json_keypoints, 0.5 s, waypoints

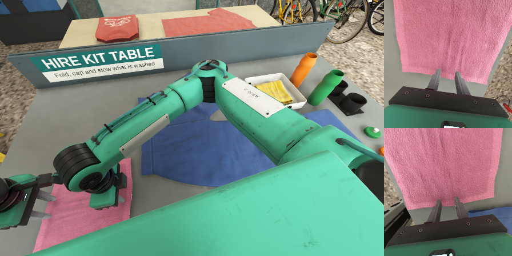R 304 146 36, 0 0 -100, 99 -12 0, 33. L 329 348 36, 0 0 -100, -99 13 0, 36. Base. Camera 122 -20 544, 55 -19 -82, -32 -95 0
{"right": {"points": [303.6, 146.2, 156.4, 277.6, 148.9, 36.3, 330.3, 142.5, 36.5]}, "left": {"points": [329.5, 348.1, 156.5, 301.5, 351.4, 36.6, 356.8, 344.2, 36.4]}, "base": [0.0, 0.0, 0.000]}

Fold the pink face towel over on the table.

{"right": {"points": [303.7, 146.5, 137.9, 277.8, 149.3, 17.8, 330.5, 142.8, 18.0]}, "left": {"points": [329.6, 348.5, 137.1, 301.6, 351.7, 17.2, 356.9, 344.5, 17.1]}, "base": [-0.1, 0.1, 0.000]}
